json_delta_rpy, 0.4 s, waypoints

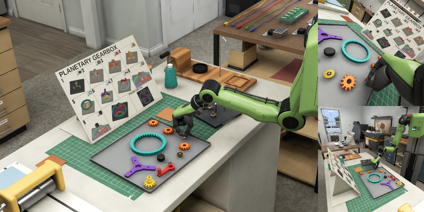R 543 -221 30, 0 0 -100, 98 -20 0, 0, tips 15 36 123, 19 55 124, 7 45 64, -10 43 57. Base. Camera 96 1214 1060, 30 -80 -52, -95 -32 -6

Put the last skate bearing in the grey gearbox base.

{"arm": {"position": {"x": -2.4, "y": -5.1, "z": 31.3}, "rotation": {"roll": 0.1, "pitch": 0.0, "yaw": -1.9}, "thumb": {"thumb_x": 1.0, "thumb_y": 10.9, "thumb_z": -4.0}, "index": {"index_x": -0.5, "index_y": -10.0, "index_z": -4.1}, "middle": {"middle_x": 0.0, "middle_y": -0.1, "middle_z": 0.4}, "ring": {"ring_x": 0.0, "ring_y": 0.5, "ring_z": -1.2}}}
